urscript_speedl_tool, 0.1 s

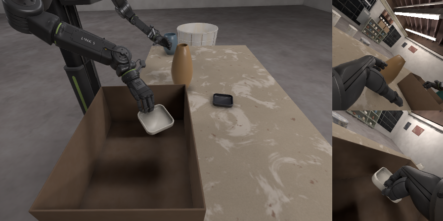R -74 393 519, 14 99 -5, 62 -12 -78, 0, tips 12 32 104, 18 44 106, 4 43 105, -10 41 103, -22 40 91. L -40 357 1128, -18 9 -98, -98 -2 18, 81, tips 13 10 103, 18 -89 104, 3 -89 105, -11 -90 102, -24 -88 86. Camera 572, -2 62 79, 100 4 0

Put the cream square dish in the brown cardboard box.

speedl(in_tool([-0.089, 0.007, 0.204, 0.18, -0.05, 0.30]), a=5) # right
rq_move(255) # right
set_thumb([0.000, 0.000, 0.000]) # right
set_index([0.000, 0.000, 0.000]) # right
set_middle([0.000, 0.000, 0.000]) # right
set_ring([0.000, 0.000, 0.000]) # right
set_little([0.000, 0.000, 0.000]) # right
speedl(in_tool([0.000, 0.000, 0.000, 0.00, 0.00, 0.00]), a=5) # left
rq_move(0) # left
set_thumb([0.000, 0.000, 0.000]) # left
set_index([0.000, 0.000, 0.000]) # left
set_middle([0.000, 0.000, 0.000]) # left
set_ring([0.000, 0.000, 0.000]) # left
set_little([0.000, 0.000, 0.000]) # left
